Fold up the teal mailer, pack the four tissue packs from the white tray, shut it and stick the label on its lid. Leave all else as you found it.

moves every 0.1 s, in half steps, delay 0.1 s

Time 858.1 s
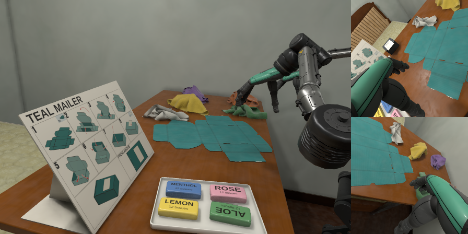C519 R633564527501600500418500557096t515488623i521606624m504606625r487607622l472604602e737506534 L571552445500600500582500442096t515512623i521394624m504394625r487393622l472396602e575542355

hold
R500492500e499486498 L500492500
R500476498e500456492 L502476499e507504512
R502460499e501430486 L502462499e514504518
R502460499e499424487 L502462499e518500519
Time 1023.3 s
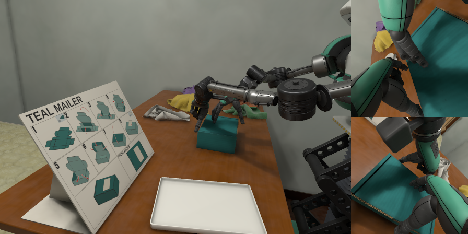C519 R561585496509600498403510522096t515489623i521605624m505607626r487605622l473601604e631546559 L529591500480598506479502402068t516510624i515397624m506456574r490460566l479461560e584538411

R502460511501460496500t500503500i500498500m499500499r500500499l499500500 L484460490517474504500t500498501i500503501m500500501r500500501
R502466519501460496500t500502500i500497500m500496499r500496500 L480462491517474506500t500491502i500510502m500500499r500500499l500500499
R500474525501462496500t500503500i500496500m500491500r500495500l500499501 L475466492515474506500t500497500i500503500m499500500r501500500l500501500
R500482533501462496500i500496500m500495500r500495500 L471470491516474504500
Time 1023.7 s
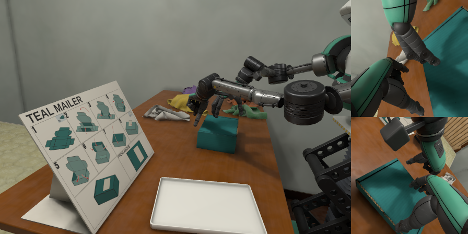C519 R561577498512599503401512494093t515494624i521600626m504604625r487602621l472598606e633541563 L525583498475596513497513401059t515505625i515405627m506456574r490460566l479461559e585538402

R501484539501462496500t500505500i500496500m500495500r500495500l500498501 L469472490516474504500t500501499i500494498m500500501l500500501
R502488542501460496500i500497500m500495500r500496500 L468474488515474506500i500495498
R502490544501460496500t500509501i500496500m500497500r500495500l500496502 L467476490515474506500t500496499i500500498
R503492546501462496500t500501500i500500499r500499500l500499500 L465476490517474506500t500497500i500502498
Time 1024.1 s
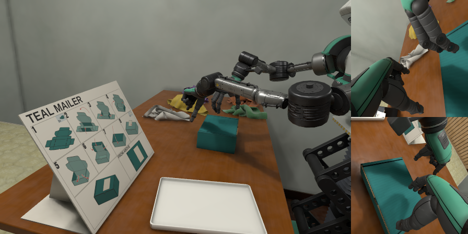C519 R561573506514599508407515467081t515500624i521594626m504596625r488595622l472596607e636539568 L518577497469593518515524404056t515503625i515407627m506456574r491460566l479461560e585537397

R503492546501462496500t500504500i500496500m500495500r500495500l500496502 L464478489517474506500t500493500i500492498e499496485
R503492546501460496500i500495500r500495500e512486517 L462478489516474504500t500496500
R501492546503460497500t500503500i500494500m500495500r500495500l500494502e509484515 L464480489516474504500t500493500i500492499
R501490546503462497500t500503500i500495500m500495500r500496500l500496501 L464480489515474506500t500497500
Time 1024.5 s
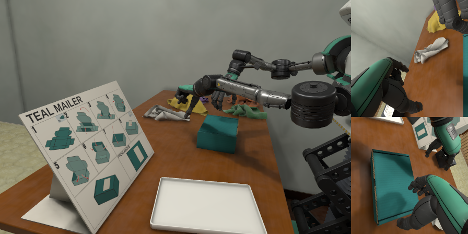C519 R562572516514598512421518442071t515504625i521590625m504591625r488590622l472592608e640537572 L510572494462590523532536412054t515497625i515400625m506456574r491460566l478461560e586537394

R503492546501462496500t500503500i500495500m500495500r500495500l500495500 L464486489515474506500t500497500
R503492546501460496500t500503500i500496500m500495500l500497500 L462488489517474506500t500497500
R504494544503462497500t500503500i500495500m500495500r500495500l500496500 L461490491517472506500t500493500
R503494540503464497500t500503500i500497500m500495500 L459492490517470506500t500497500i500505501l500500499
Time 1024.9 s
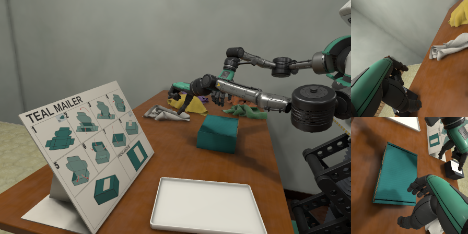C519 R562570525512598517440521422062t515508625i521583625m504585625r488584622l473585609e641534574 L502569492454585525546547425050t515493625i515398625m506456574r491460566l478461560e587540395

R503494532500472498500t500503500m500497500 L460494488517470506500t500488499i500515503m500500497r499500498l501500498
R502496517500486498500t500504500 L460498488517472506500t500499500i500502500m500500499r499500500l501500500
Rt500506500i500496500m500498500 L457500490517472506500t500496500i500500498m500500501
Rt500500499i500499500m500499500 L457502490517470506500t500499500i500498497m500500502r500500501l500500501
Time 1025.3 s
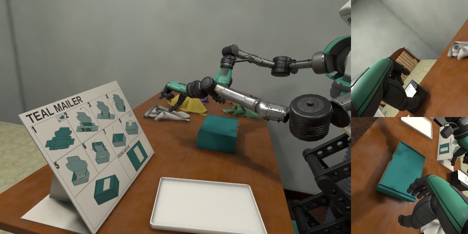C519 R563569532510597520457523413055t515511625i521581625m504581625r488581622l472583609e641533574 L493567490446580525558557442035t515484624i515412628m506456573r490460565l479461559e589548399

R500500500500500500500t500500499i500501500m499500500 L458504488517470506500t500493500i500502498
Rt500499500i500502500m500501500 L458504488517470506500t500492500i500506499
L457504490517470506500t500491500i500511500
L457504490517470506500t500498500i500512500
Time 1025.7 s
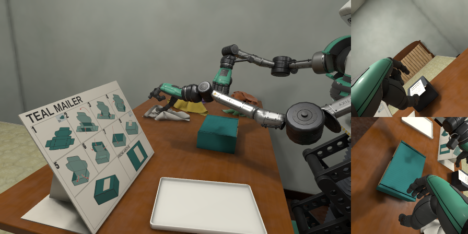C519 R562569532510597521457523413052t515513624i521580625m504580625r488581622l472583609e640533574 L484568487438575522566565463030t515479625i515411625m506456574r490460566l479461560e592555410

L465504491513474505500t500498500i500512500
L481502495507486504500t500498500i500512500
Lt500494498i500506499m500500499l500500499
R500498498 Lt501481495i501516496m500500497r500500498l500500498
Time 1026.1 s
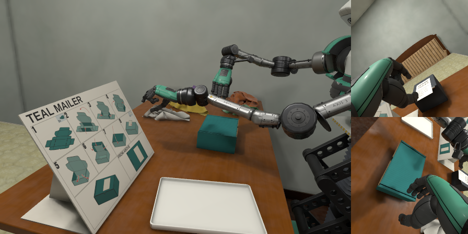C519 R562569532510597521457523413052t515513624i521580625m504580625r488581622l472583609e640533574 L477569485433571519569570481018t515475625i515427626m506456574r490460566l479461560e594557421

Lt499500500i500503500m500500501r500499500l501500500
Lt500496499i500507499m500500499r500500499l501500500
Lt499510503i499495502m500500502r500500501l500500501
L500498498i499497501 B500500499
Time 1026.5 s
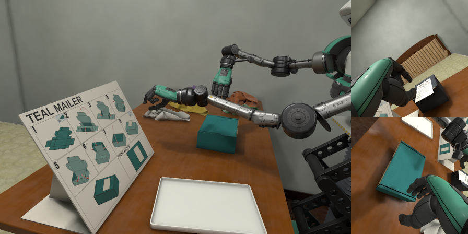C519 R562569532510597521457523413052t515513624i521580625m504580625r488581622l472583609e640533574 L476569485432571519569570481006t515468623i516435624m506457574r490460565l479461559e594557421

L500498492500498500500t500506501m500500501 B500500497
L500500484 B500500495
L497500477500496500500 B500500493
L496500472500496500500e499500479 B500500490
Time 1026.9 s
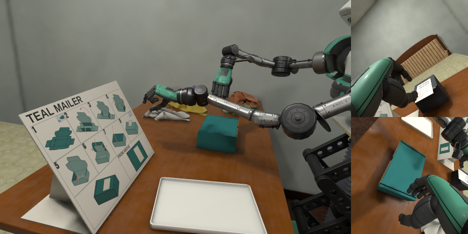C519 R563569533510597521456523413052t515513624i521580625m504580625r488581622l472583609e641533574 L477569485432571519569570481014t515473624i515433625m506457574r490460566l478461559e594557420

L497500468500496500500 B500500488
L497498460500494500500 B500500486
L497500454500492500500 B500500484
L495498452500492500500 B500500482
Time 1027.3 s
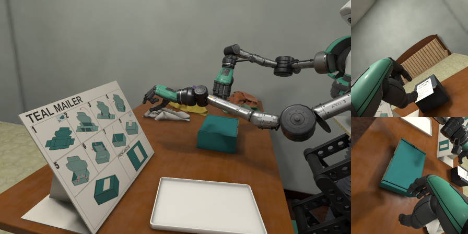C519 R566569537511597520454523414052t515513624i521580625m504580625r488581622l472583609e645533575 L477569485432571518569570481014t515474624i515433625m506457574r490460566l478461560e593558419

L494500447500492500500 B500500481
L493500443500492500500 B500500480
L494500439500492500500 B500500478
L493500436500492500500 B500500477
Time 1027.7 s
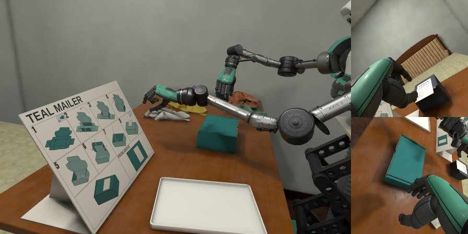C519 R570569543512597519449523417052t515513624i521580625m504580625r488581622l472583609e652533577 L477569485432571518569570482014t515474624i515433625m506457574r490460566l478461560e592560417

L493498435500490500500 B500500476
L494500433500490500500 B500500476
L494498433500490500500e505504456 B500500476
L494500433498490500500 B500500476
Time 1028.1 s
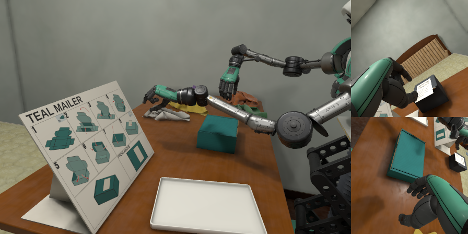C519 R576569551514597519443523421052t515513624i521580625m504580625r488581622l472583609e660533579 L477569485432571519569570482014t515474624i515433625m506457574r490460566l478461560e590563416

L494500433500490500500 B500500475
L494500433500492500500 B500500475
L493498435500492500500 B500500476
L492498438500490500500 B500500478
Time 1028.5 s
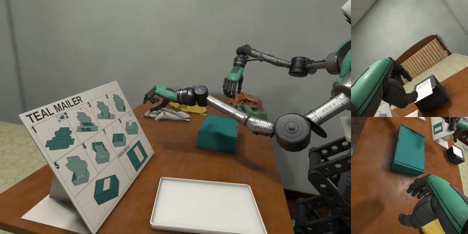C519 R583569558515597518438523425052t515513624i521580625m504580625r488581622l472583609e668533580 L477569485432571519568570481014t515474624i515433625m506457574r490460566l478461560e588564413

L494500441500490500500 B500500479
L495500445500492500500 B500500480
L494500447500492500500 B500500481
L495500453500494500500 B500500483
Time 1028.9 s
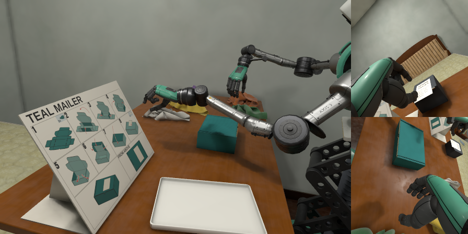C519 R589569564516597517433523429052t515513624i521580625m504580625r488581622l472583609e676533581 L477569486432571519569570481014t515474624i515433625m506457574r490460566l478461560e586564412

L494500457500494500500 B500500484
L497500462500494500500e502496474 B500500486
L497498468 B500500488
L498498475498496500500 B500500491
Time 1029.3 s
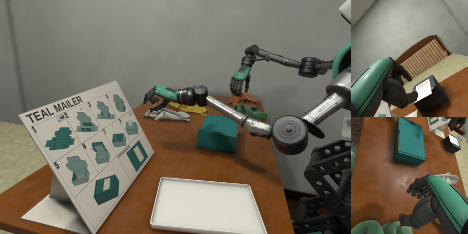C519 R594569568517597516430523433052t515513624i521580625m504580625r488581622l472583609e682533581 L477569486432571519568570481014t515474624i515433625m506457574r490460566l478461560e585565411

L498500481 B500500493
L498500489500498500500 B500500496
L498500493
hold
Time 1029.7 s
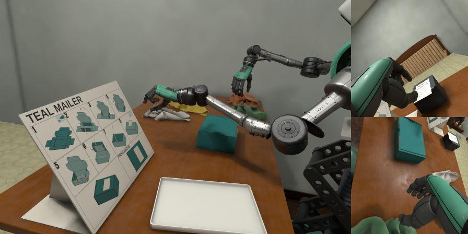C519 R596569570517597515428523434052t515513624i521580625m504580625r488581622l472583609e684533581 L477569486432571519569570481014t515474624i515433625m506457574r490460566l478461560e584564411

hold
hold
L489518495
L474538489
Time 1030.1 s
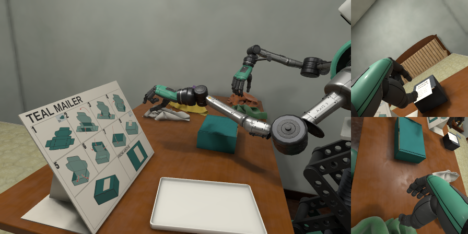C519 R596569570517597515428523434052t515513624i521580625m504580625r488581622l472583609e684533581 L477569486432571519569570481014t515474624i515433625m506457574r490460566l478461560e584564411

L466554488
L464554487
L470548489
L477536492501500502500
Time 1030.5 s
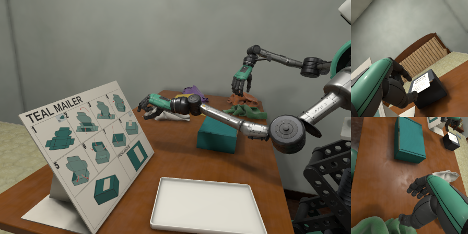C519 R596569570517597516428523434052t515513624i521580625m504580625r488581622l472583609e684533581 L470579483432571519569570481014t515474624i515433625m506457574r490460566l478461560e585565414

L487520495
hold
hold
hold
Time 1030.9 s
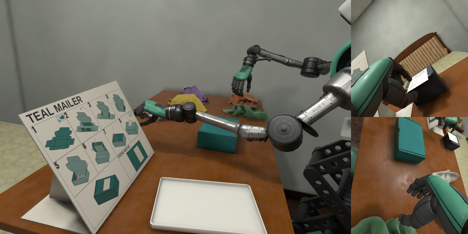C519 R596569570517597515428523434052t515513624i521580625m504580625r488581622l472583609e684533581 L467584482432570519568571481014t515474624i515433625m506457574r490460566l478461560e585566418

L479508503501498504500t500499500i500502500
L459516508502498509500t501493499i501507499m500500498r500500499l501500499
L460516511502498511500t500499500i500501500m500499500r500500501l501500500
L469508509502498511500t501494499i501506498m500500499r500500499l500500499e498492559
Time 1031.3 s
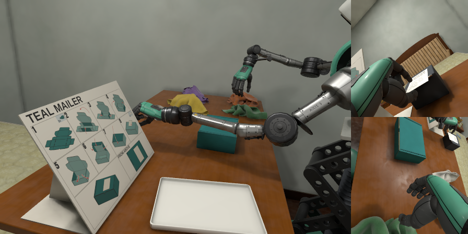C519 R596569570517597516428523434052t515513624i521580625m504580625r488581622l472583609e684533581 L461586483429568519565574482009t515470624i515436625m506457573r490460565l479461559e584566424

L482504508502500507500t500502500i500499500m500500501r500500501l500500501e496490542
L493500504t500495499i501506499m500500499r500500499l500500499e499492522
Lt500489497i501511497m500500497r500500497l501500497e501498506
L500500498t501485496i502515495l501500497
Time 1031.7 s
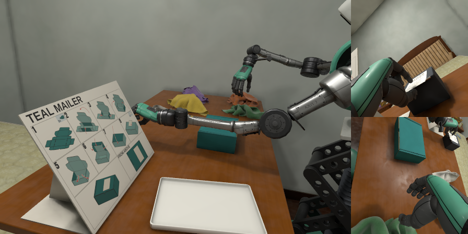C519 R596569570517597516428523434052t515513624i521580625m504580625r488581622l472583609e684533581 L458587485426565520562576483004t516468623i516440624m506456573r490460565l479461559e584564434

Lt499503502i499497502m500500502r500500502l500500502
Lt499509503i498490503l500500503
Lt500502501i500498501m500500502r500499502l500500502
Lt501488496i502512496m500500497r500500497l500500498
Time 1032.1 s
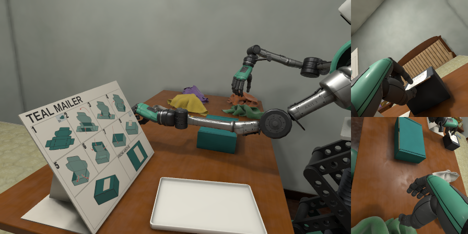C519 R596569570517597515428523434052t515513624i521580625m504580625r488581622l472583609e684533581 L458587485426565520562576483004t515467624i516440625m507456574r490460566l479461559e584564434

Lt500499501i500499501m500500501r499500500l501500500
Lt499500502i499498502r500500501l500500501
Lt500502501i500498501m500500502l500500501
Lt501489496i502511496m500500498r500499498l500499498
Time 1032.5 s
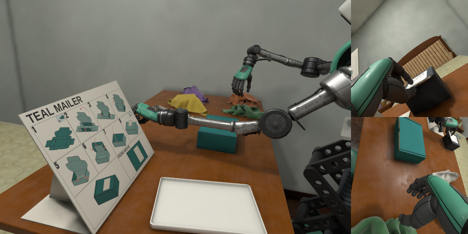C519 R596569570517597515428523434052t515513624i521580625m504580625r488581622l472583609e684533581 L458587485426565520562576483000t515464624i516442625m507456574r490460566l479461559e584564434

Lt502481493i503518493m500500497r500500497l501500497
Lt500501501i499496501m500500501r500500501l500500501
Lt500499500i500501500m500500501r500500501l500500501
Lt501491497i502509497m500500498r500499499l500499499
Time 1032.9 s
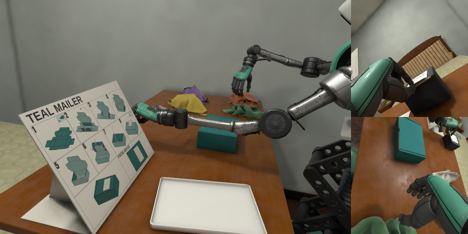C519 R596569570517597515428523434052t515513624i521580625m504580625r488581622l472583609e684533581 L458587485426565520562576483000t515459623i516445624m507457573r490460565l479461558e584564434

Lt502485493i503515493r500500497
Lm500500497r500500497l501499497
Lt501485494i502515494m500500497r500500497
Li502515494m500500497r500500497l500500498
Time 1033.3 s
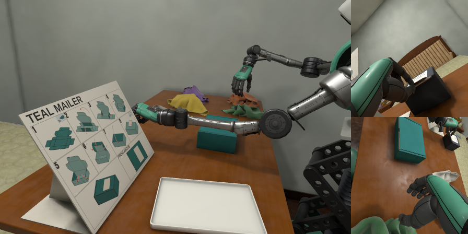C519 R596569570517597515428523434052t515513624i521580625m504580625r488581622l472583609e684533581 L458587485426564520562576483000t516458622i517446624m507456570r490459562l479460556e584564434

Lm500500497r500500497l500500498
Lt502485494m500500497l500500498
Lm500500497r500499497l500499498
L502498499
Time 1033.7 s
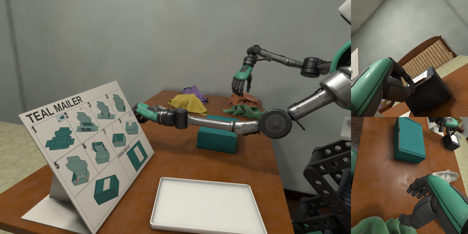C519 R596569570517597515428523434052t515513624i521580625m504580625r488581622l472583609e684533581 L458587485426564520562576483000t516458623i517447624m507456566r490459559l479459553e584564434

L504494499m500499497l500499498
L507486498500500502500r499499499
L513480497
L518476494
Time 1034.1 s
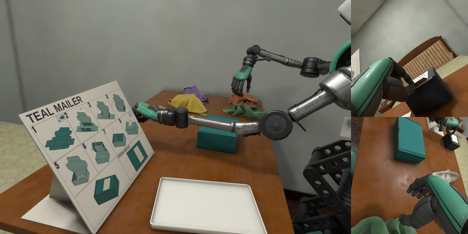C519 R596569570517597515428523434052t515513624i521580625m504580625r488581622l472583609e684533581 L459585484426564520562577483000t516457623i517447624m507455563r490458557l478458551e584565432

L522472493
L526464494
L531456493
L533442492
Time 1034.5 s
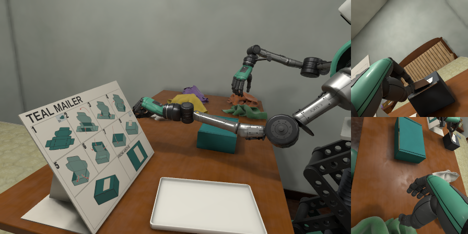C519 R596569570517597515428523434052t515513624i521580625m504580625r488581622l472583609e684533581 L464579483426564520562577484000t515457623i517447624m507455563r490458557l478458551e585567424

L531428493
L532428497501502502500
L538446503503502513500i502516493r500499499
L548462507507502522500
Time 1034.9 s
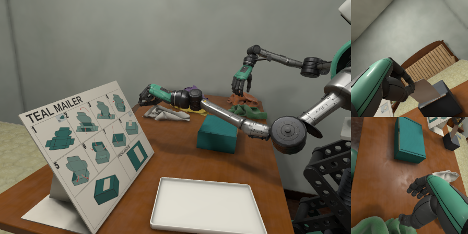C519 R596569570517597515428523434052t515513624i521580625m504580625r488581622l472583609e684533581 L470565482425562520560578483000t515457623i517447624m507455563r490458557l478458551e585566413

L555466511510502527500
L555464509509502529500
L546470507506502524500
L532480506504500517500
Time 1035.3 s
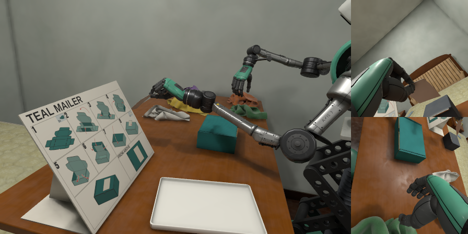C519 R596569570517597515428523434052t515513624i521580625m504580625r488581622l472583609e684533581 L481557484415546525544589488000t515457623i517447624m507455563r490457556l478458551e594574414

L514490503
hold
hold
hold
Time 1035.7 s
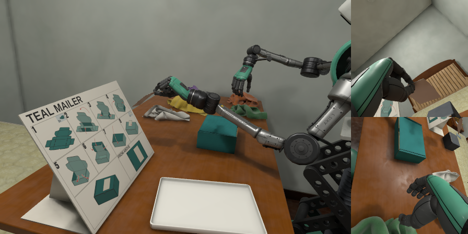C519 R596569570517597515428523434052t515513624i521580625m504580625r488581622l472583609e684533581 L484555484412541525539591489000t515457623i517447624m507455563r490457556l478458551e599577416

L501498502
L502498507500502500500 B500500502
L503500513e496498501 B500500504
L502500517500504500500 B500500507
L503500523 B500500509
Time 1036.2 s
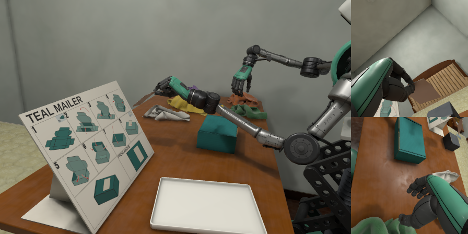C519 R596569569517597516429523434052t515513624i521580625m504580625r488581622l472583609e684533581 L484555485412541525539591489000t515457623i517447624m507455563r490457556l478458551e599577416

L503500530500504500500 B500500511
L505500538500506500500 B500500513
L506498543500508500500t503487495 B500500515
L508498545500508500500 B500500517
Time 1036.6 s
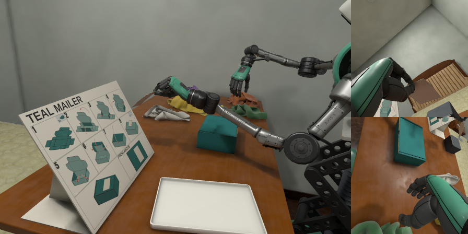C519 R592569567516597516431523432052t515513624i521580625m504580625r488581622l472583609e680533581 L484555485412541525539591489000t515457623i517447624m507455563r490457556l478458551e599577416

L508498551500508500500 B500500519
L509500556500508500500 B500500521
L509500558500508500500e493494529 B500500522
L510500560500510500500e493494529 B500500523
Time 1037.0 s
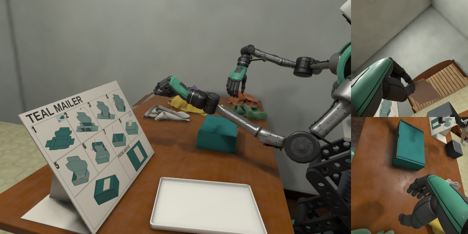C519 R587569562516597517435523428052t515513624i521580625m504580625r488581622l472583609e673533581 L484555485412541525539591488000t515457623i517447624m507455563r490457556l478458551e600576418

L512498563502510500500e494494532 B500500523
L511500566500510500500 B499500524
L511498566500510500500 B499501524
L511500564500510500500 B500501525
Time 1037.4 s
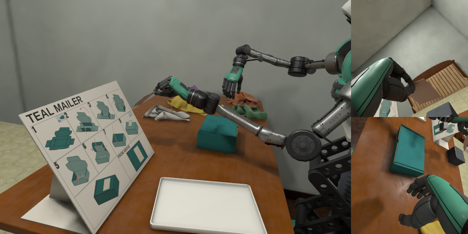C519 R580569555514597518440523424052t515513624i521580625m504580625r488581622l472583609e665533580 L484555486412541526539591489000t515457623i517447624m507455563r490457556l478458551e601575419

L511498564500510500500 B500500524
L509500564500510500500 B500500524
L511500564500510500500 B500500523
L512498563500510500500 B500500523
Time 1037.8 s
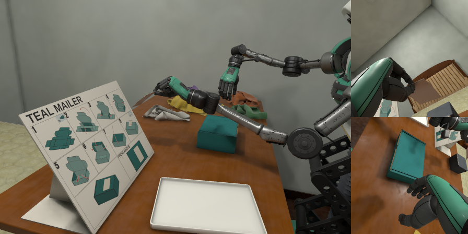C519 R574569547513597519445523419052t515513624i521580625m504580625r488581622l472583609e657533578 L484555485412541525539591488000t515457623i517447624m507455563r490457556l478458551e603573421

L509498558500508500500e492490525 B500500522
L508500551500508500500 B500500520
L507500549500508500500 B500500519
L507498547500508500500 B500500517
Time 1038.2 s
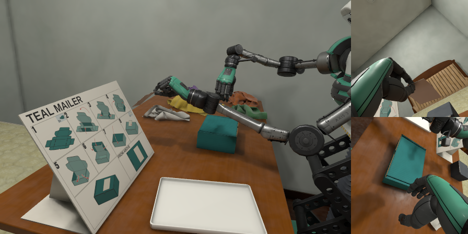C519 R568569540512597520451523416052t515513624i521580625m504580625r488581622l472583609e649533576 L484555485412541525539591488000t515457623i517447624m507455563r490457556l478458551e604571422

L507498541500506500500 B500500515
L506500534500506500500 B500500513
L506500528 B500500512
L505498524500504500500 B500500509
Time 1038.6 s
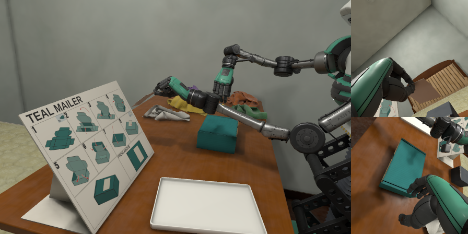C519 R565569535511597520455523414052t515513624i521580625m504580625r488581622l472583609e644533575 L484555485412541526539591488000t515457623i517447624m507455563r490457556l478458551e605570423

L502500517 B500500506
L502498511 B500500504
hold
L501500502
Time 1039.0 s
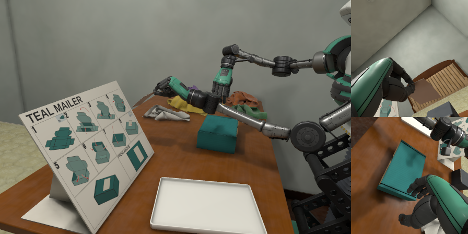C519 R563569533510597521456523413052t515513624i521580625m504580625r488581622l472583609e641533574 L484555485412541525539591489000t515457623i517447624m507455563r490457556l478458551e605569423

hold
hold
hold
R486504490 L532504506e513516482
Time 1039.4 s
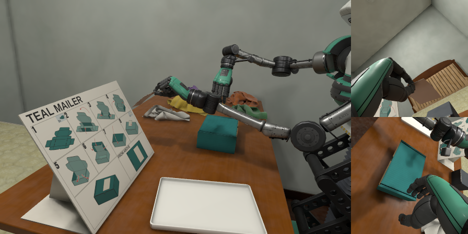C519 R563569533510597521456523413052t515513624i521580625m504580625r488581622l472583609e641533574 L484555485412541525539591488000t515457623i517447624m507455563r490457556l478458551e605569423

R472510481500498500500 L565510512e524528461
R469512476 L595518517e529532439
R474510479 L612518521e527526430
R484506488 L624520524t504487495e538530445
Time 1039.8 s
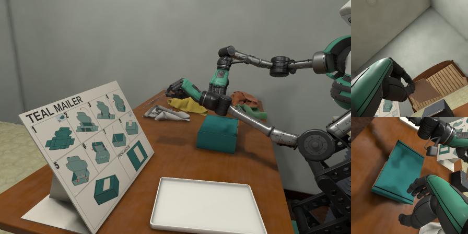C519 R558571529511597520457523413052t515513624i521580625m504580625r488581622l472583609e637534570 L498557488412541525539591489000t515457623i517447624m507455563r490457556l478458551e609573416

R495502497500500502500 L625516526e551534467
L623510526
L624506524
L624508524
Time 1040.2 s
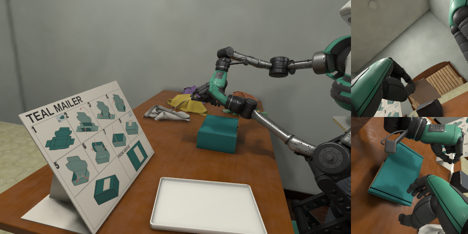C519 R556572528510597520457523413052t515513624i521580625m504580625r488581622l472583609e635534569 L524560493412541525539591488000t516457623i517447624m507455563r490457556l478458551e619580408

L622510524
L612512521e540514487
L598514520e519504482
L579516515e517504488
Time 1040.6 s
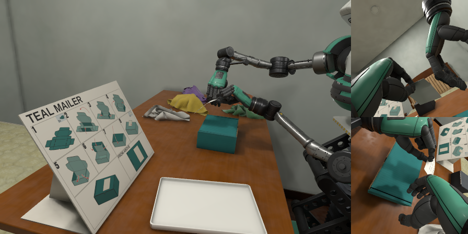C519 R557572528510597520457522413052t515513624i521580625m504580625r488581622l472583609e636534569 L549563498412541525539591488000t516457623i517447624m507455563r490457556l478458551e631585406

L559512510
L534506506
hold
hold
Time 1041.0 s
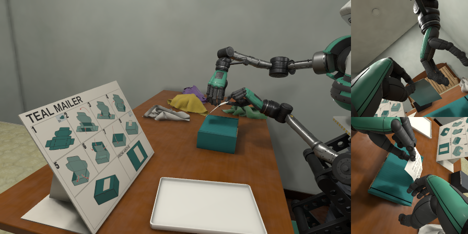C519 R557572528510597520457523413052t515513624i521580625m504580625r488581622l472583609e636534569 L559565500412541525539591489000t516457623i517447624m507455563r490457556l478458551e635586405

hold
L502510499511500498500
L505522497519498496500
L505528497515498496500
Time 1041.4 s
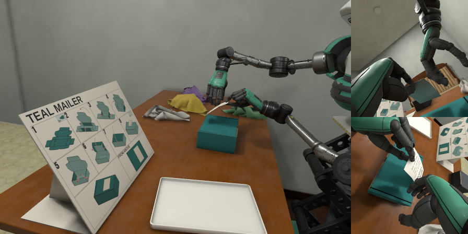C519 R556572528510597520457523413052t515513624i521580625m504580625r488581622l472583609e636534569 L559566500412540527540591493000t516457623i517447624m507455563r490457556l478458551e636586405

L503528497
L509528496
R499500496 L515532496
R494508474 L518530494
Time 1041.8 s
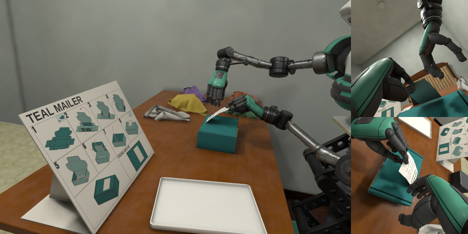C519 R556572528510597520457523413052t515513624i521580625m504580625r488581622l472583609e636534569 L561572500413540528541591498000t516457623i517447624m507455563r490457556l478458551e638587404

R488518450 L515528496
R484528432 L514528495
R482534430 L512528495
R489540444 L509526496
